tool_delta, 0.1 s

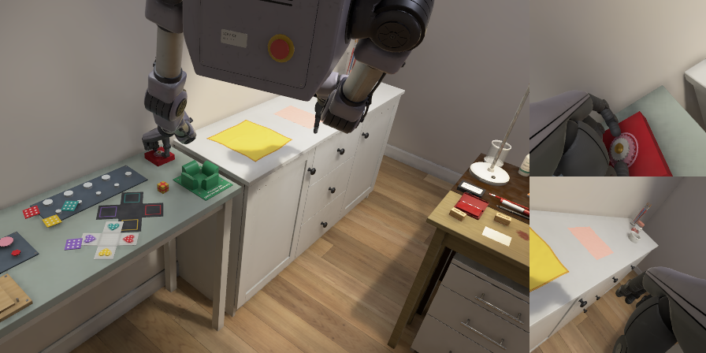R 270 677 1396, 0 100 0, 36 0 93, 96, tips 15 -12 123, 26 105 124, 5 106 125, -16 106 122, -40 102 103. L -319 850 1373, 0 100 0, 85 0 -53, 19, tips 14 -22 109, 23 -68 110, 5 -45 63, -12 -43 56, -28 -40 51. Base. Camera 872, 5 55 83, 100 -10 0

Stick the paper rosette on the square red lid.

R500500500 L500501502500500500485t501495498i500506498m500500500r500500500l500501500 B500500500
